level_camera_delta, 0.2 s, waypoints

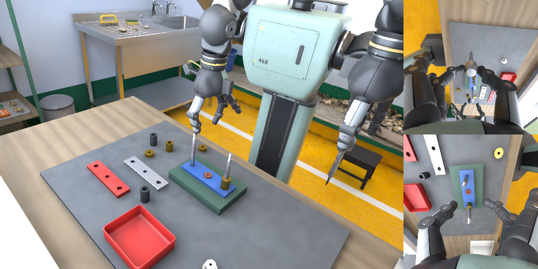R 41 336 577, 0 100 1, 68 -1 73, 50, tips 0 -35 145, 23 102 130, 0 33 147, -23 103 129. L 283 237 391, -1 100 0, -68 -1 -73, 20, tips 0 21 145, 23 -78 145, 0 -17 146, -23 -78 145. Base. Camera 532, 5 54 84, 100 -8 0

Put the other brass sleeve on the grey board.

R535503458499500500501t500499500i500500500m500500500r500500500 L500499500500500500485t500487495i500499500m500520491r500499500 B500500500
